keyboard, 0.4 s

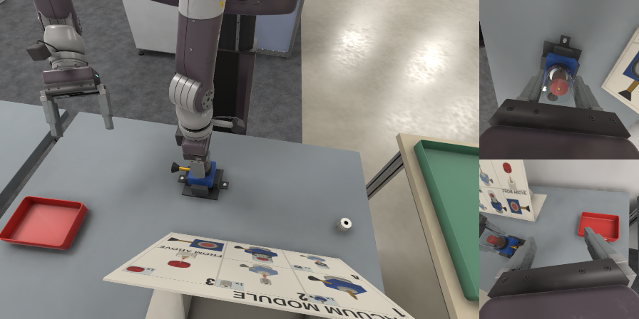R -318 422 370, 21 61 -77, -96 0 -26, 94. L -67 523 356, 1 100 0, -9 0 -100, 58. Base. Camera 1449, 5 82 58, 100 -6 0

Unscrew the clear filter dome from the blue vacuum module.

L> i1 e47
